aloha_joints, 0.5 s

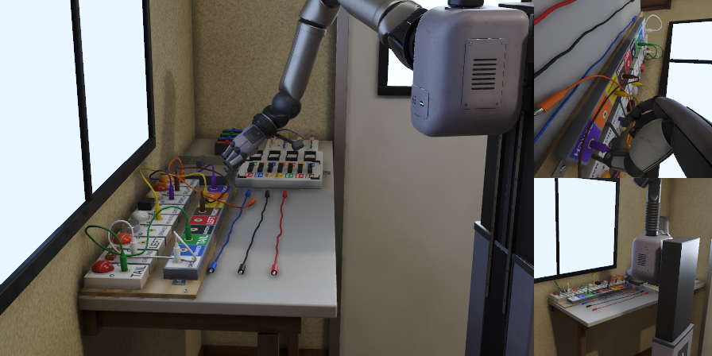R joints 140 54 -30 105 -88 38 -38, 422 -417 77, 52 -34 -78, 56 83 1, 11, tips 14 23 90, 14 56 92, 5 37 63, -8 34 56. Torso joints 828. Base. Camera 586 1248 543, -14 -95 -28, -99 15 0
[2.445, 0.950, -0.530, 1.828, -1.533, 0.661, -0.658, 0.13, 0.014, 0.023, 0.090, 0.014, 0.056, 0.092, 0.005, 0.037, 0.063, -0.008, 0.034, 0.056, 0.828, 0.000, 0.000, 0.000]

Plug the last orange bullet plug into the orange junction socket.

[2.111, 1.094, -0.275, 1.688, -1.694, 0.659, -0.669, 0.13, 0.014, 0.023, 0.090, 0.014, 0.056, 0.091, 0.004, 0.037, 0.063, -0.008, 0.034, 0.056, 0.829, 0.000, 0.000, 0.000]
